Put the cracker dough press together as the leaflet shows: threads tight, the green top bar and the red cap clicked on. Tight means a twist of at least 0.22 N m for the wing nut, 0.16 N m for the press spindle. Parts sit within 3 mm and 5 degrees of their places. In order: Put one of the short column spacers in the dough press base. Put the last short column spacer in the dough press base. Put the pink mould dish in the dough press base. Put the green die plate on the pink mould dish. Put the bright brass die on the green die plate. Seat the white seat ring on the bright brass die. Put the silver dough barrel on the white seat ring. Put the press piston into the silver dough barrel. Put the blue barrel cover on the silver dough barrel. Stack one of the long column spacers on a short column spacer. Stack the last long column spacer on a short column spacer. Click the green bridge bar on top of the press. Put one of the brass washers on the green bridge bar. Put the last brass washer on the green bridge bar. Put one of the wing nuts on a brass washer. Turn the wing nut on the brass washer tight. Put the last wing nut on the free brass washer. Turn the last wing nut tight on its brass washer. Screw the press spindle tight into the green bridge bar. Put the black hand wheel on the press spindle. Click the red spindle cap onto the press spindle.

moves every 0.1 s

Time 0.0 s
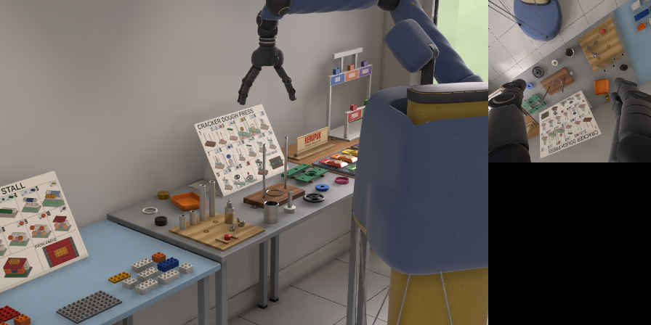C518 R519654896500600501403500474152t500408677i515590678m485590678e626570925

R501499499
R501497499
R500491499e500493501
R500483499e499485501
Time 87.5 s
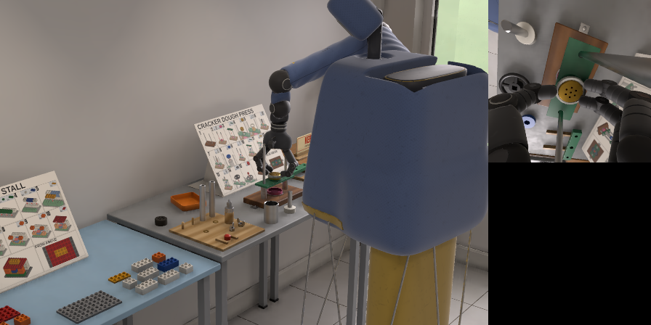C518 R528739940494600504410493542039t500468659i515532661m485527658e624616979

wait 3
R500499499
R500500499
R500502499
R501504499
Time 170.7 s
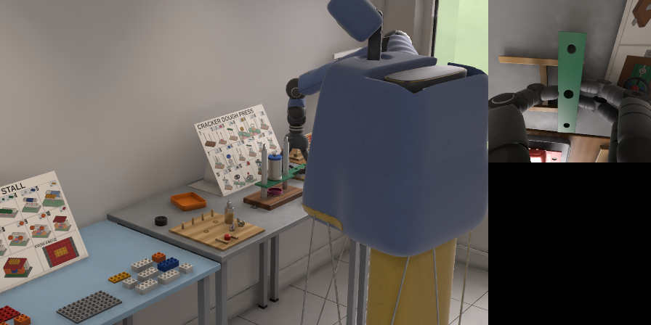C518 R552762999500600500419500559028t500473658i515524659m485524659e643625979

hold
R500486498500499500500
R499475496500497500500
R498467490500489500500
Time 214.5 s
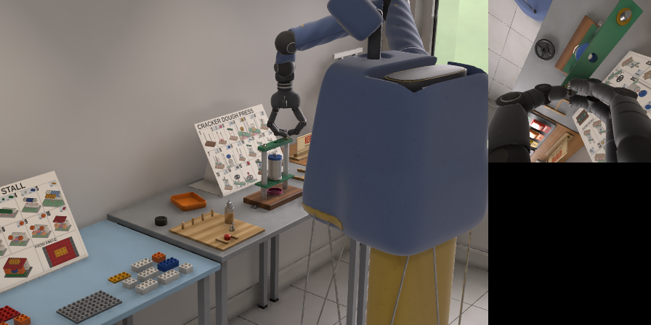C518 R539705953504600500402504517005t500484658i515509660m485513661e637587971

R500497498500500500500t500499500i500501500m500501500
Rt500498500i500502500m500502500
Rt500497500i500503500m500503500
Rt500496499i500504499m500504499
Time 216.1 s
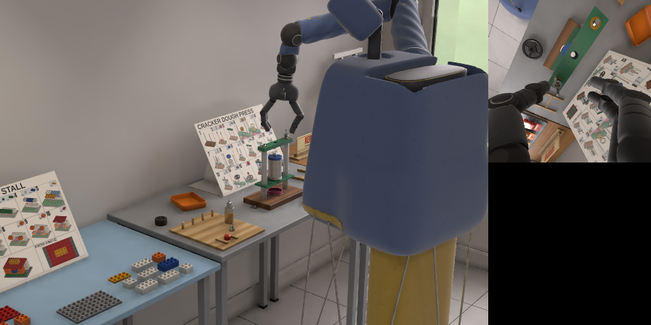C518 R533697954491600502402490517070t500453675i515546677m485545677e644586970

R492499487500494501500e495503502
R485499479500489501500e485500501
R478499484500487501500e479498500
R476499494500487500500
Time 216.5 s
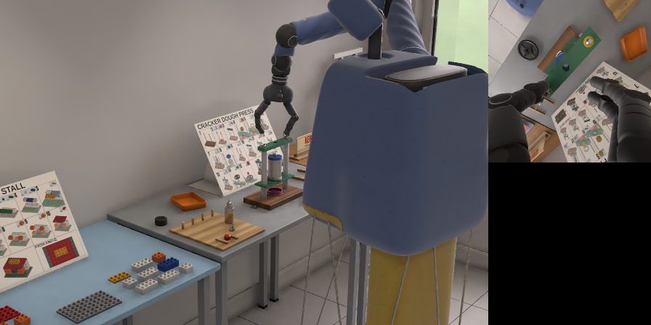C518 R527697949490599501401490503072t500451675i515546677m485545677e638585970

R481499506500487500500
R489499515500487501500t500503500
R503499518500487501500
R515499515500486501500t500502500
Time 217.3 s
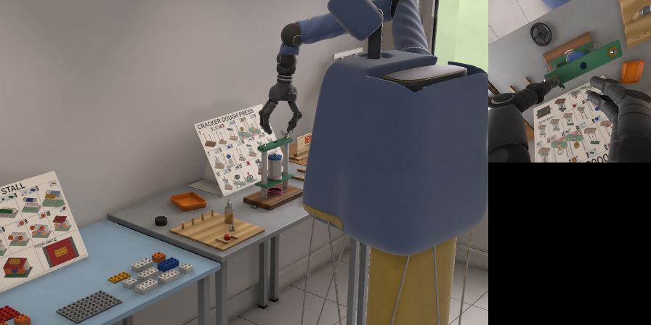C518 R533698951490599496409489461069t500454675i515546677m485545677e645585970

R501499469500487500500e494498499
R490499472500487499500
R481499483500487499500
R478499493500488500500
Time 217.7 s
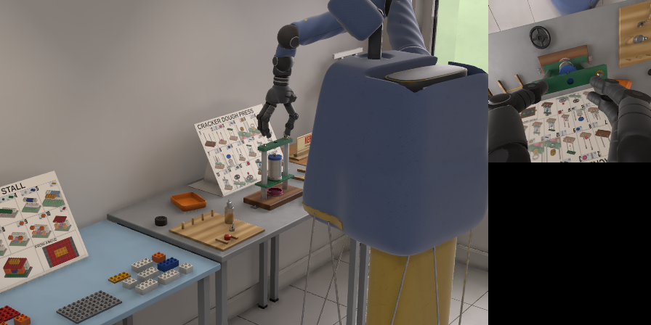C518 R528698942492600495418490443074t500449675i515546677m485545677e638583970

R486499498499493500500t500504500
hold
R501498499500499501500t500504501
hold
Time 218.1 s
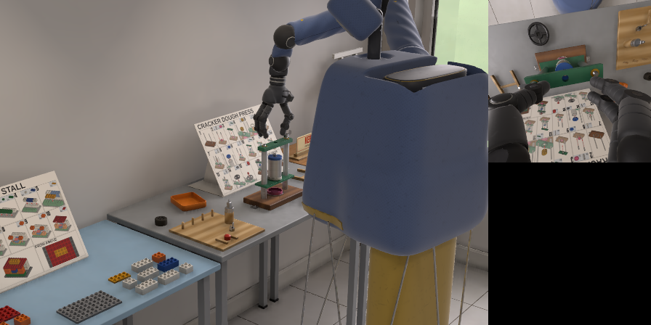C518 R526698942492599494421490440070t500453675i515546677m485545677e635583970

Rt500502500
R498499500500499500500t500500499
R495500508500495500500
R495500516500490500500t500498500
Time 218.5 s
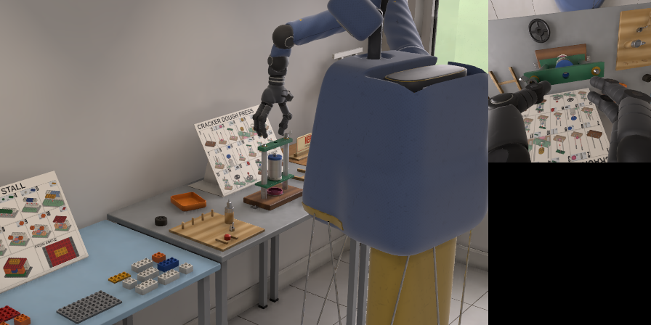C518 R525698943492599493423489437068t500455675i515546677m485545677e634583970

R504500519500487500500e506501500
R515500517500486500500e516500500
R524499507500486500500t500497501
R529499495500487500500t500496500
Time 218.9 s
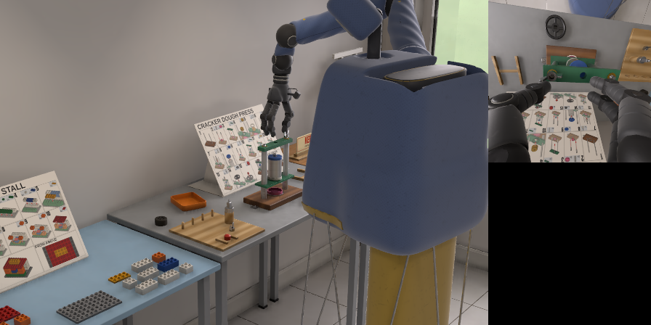C518 R532698950494599491440489421069t500454675i515546677m485545677e640583970

R525499483501487500500
R517498475501487500500t500497500
R504498472500487500500e497496498
R493499474499487499500e485494499
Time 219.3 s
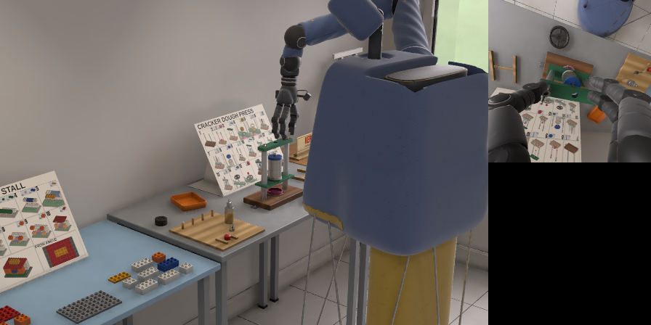C518 R537698940495599491457490410075t500448675i515546677m485545677e644582969

R484499484499487499500t500503500e478496500
R479499495500487500500t500505500e478497500
R482500509500487501500t500505500e485499500
R491500518499486501500
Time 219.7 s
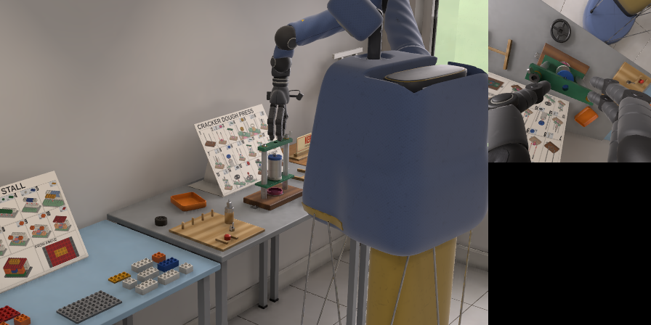C518 R530698940497599490475490404068t500455675i515546677m485545677e635579968

R504499522499486500500
R516499521500487500500
R525499511501487501500t500497500
R529499499501487501500t500496500
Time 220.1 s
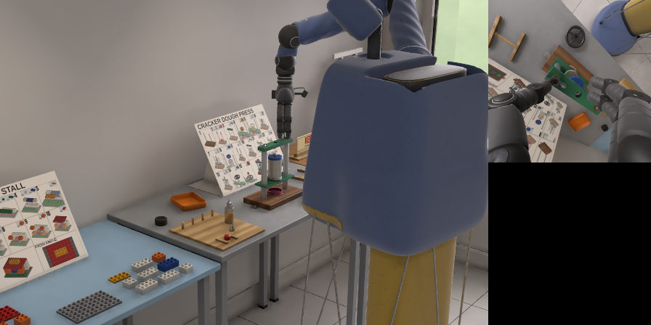C518 R538699947499599490496489401068t500455675i515546677m485545677e641580968

R526498487500487500500t500496500e520499498
R519498479500487499500t500498500e509495497
R506499476500487499500
R494499477500487499500t500503500
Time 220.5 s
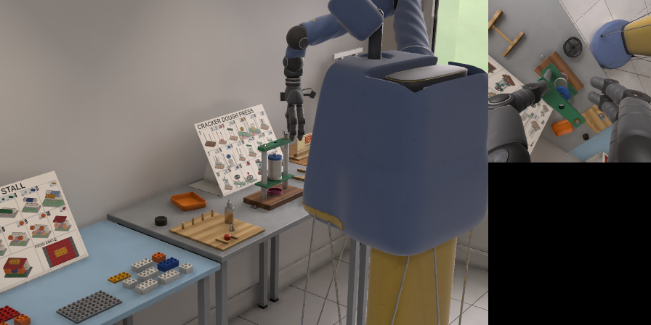C518 R544699941501599490514490402075t500448675i515546677m485545677e645578967

R485499486500487500500t500505500
R477499496500486500500t500505500
R481499510499486500500t500503500
R489500520499486500500e492498500
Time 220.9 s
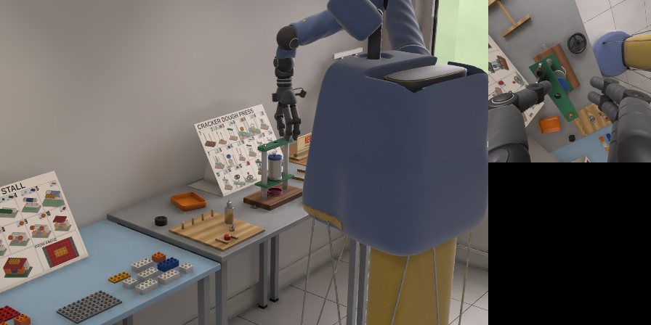C518 R537699940504599490536489407067t500456675i515546677m485545677e636576967

R503500525500487501500t500498500e504499499
R515499524500487501500t500497500e515501500
R525499515500487500500t500496500
R528498504501487500500t500496500
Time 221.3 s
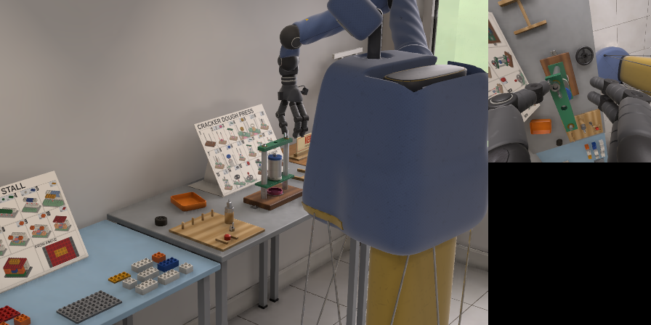C518 R543699949505599490552489415069t500454675i515546677m485545677e641576966

R525498492501487500500
R518498482500487500500
R506499478500487499500
R494499479500487499500t500505500e485493498
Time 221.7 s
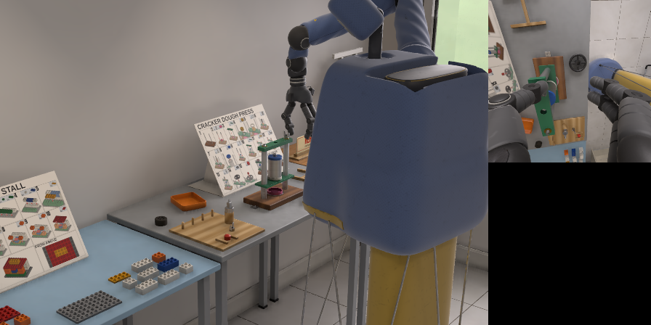C518 R551699943507599493570490429072t500451675i515546677m485545677e646575966

R482499485500486500500e476493498
R477499497500486500500t500503500e475495499
R479499511499486500500e480498500
R487500522499487500500t500498500e489500500
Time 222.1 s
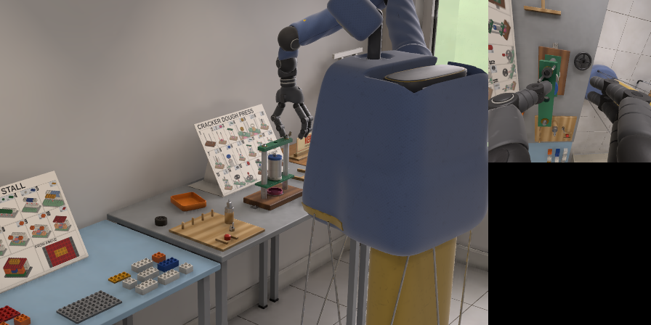C518 R543699944509599494583489445067t500456675i515546677m485545677e636572964

R500500527500487501500
R511499526501487501500t500496501
R521498518501487500500
R526498507501487500500t500498500
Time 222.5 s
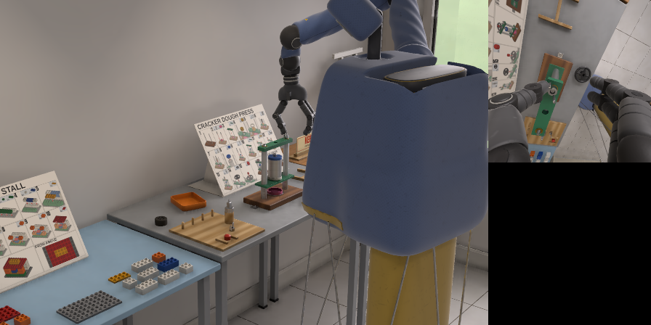C518 R549699955509599496593490463072t500451676i515546677m485545677e640572964

R524499494500487500500
R518499488500488500500e512498498
R508498498501493499500t500505500
R500496506500497499500t500509500
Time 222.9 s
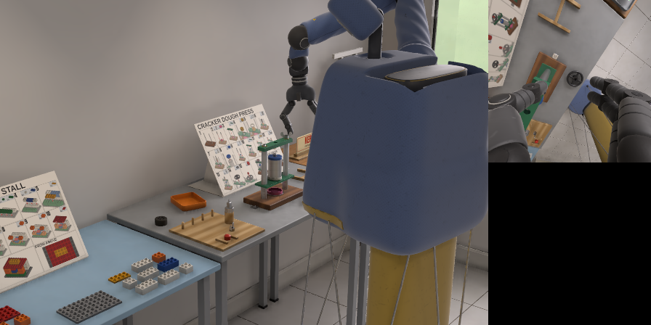C518 R555699954510599498597490476073t500450675i515546677m485545677e646571963

R497490507t500507500
R499486503t500502500
R500489500
Rt500499500
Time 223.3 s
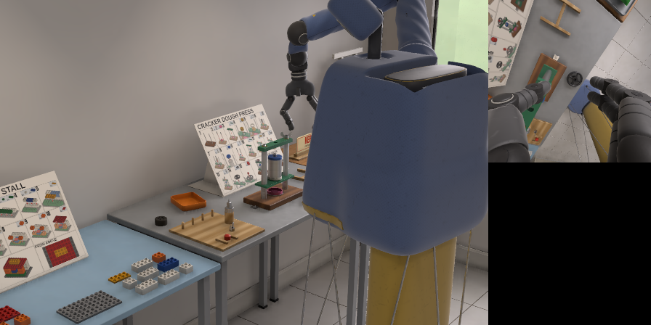C518 R554695956510599497597490477069t500454675i515546677m485545677e647570962

hold
hold
R498491496t500505492i500492487m500492487
R496485491500500501500t500510486i500488483m500488483
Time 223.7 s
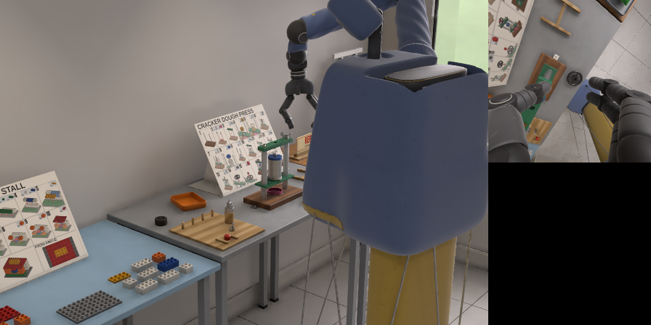C518 R554693955510599497597490477060t500457671i515540670m485539670e647569962

R491490479500499501500t500511485i500489486m500489486
R485499466500499501500t500509490i500490494m500490494e483496499
R479508456501499501500i500490499m500490499e473497500
R476513450501498501500t500503499i500487500m500488500e467501503
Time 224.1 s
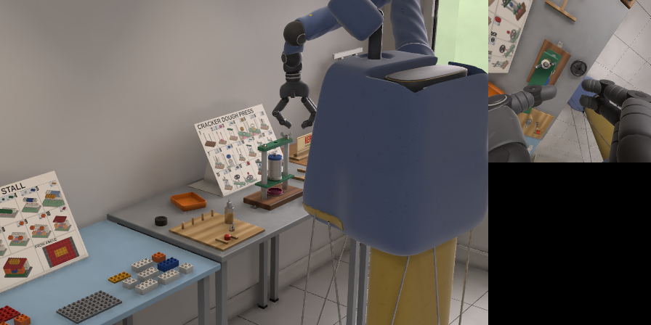C518 R548694943508600498597491478037t500468658i515528661m485528660e640566961

R476517447500498501500t500504500i500494499m500495500e462505504
R476520447499499502500t500505500i500494499m500495499e458507503
R475522448499499502500t500507500e454509502
R474523449m500497500e450511501
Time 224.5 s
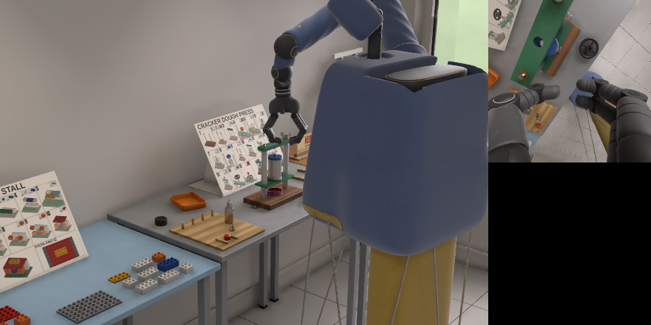C518 R537703920507600499598493480024t500473658i515520660m485521660e619567961

R472525450500500502500t500504500i500499500e447514499
R470526452t500504500e444517497
R469527454499500502500t500501500i500499500m500499500e443519494
R468529455t500504498i500496499m500496499e443521492
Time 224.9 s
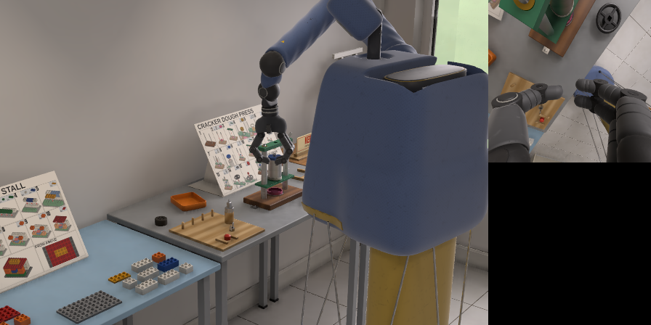C518 R523716897506600499598494480018t500478659i515518660m485519660e592573958

R468529456500500502500t500501500i500499500m500499500e443524490
R467529456t500501500i500501500m500501500e443526487
R467529457500500503500t500500501i500502501e445526483
R467529457e447527480
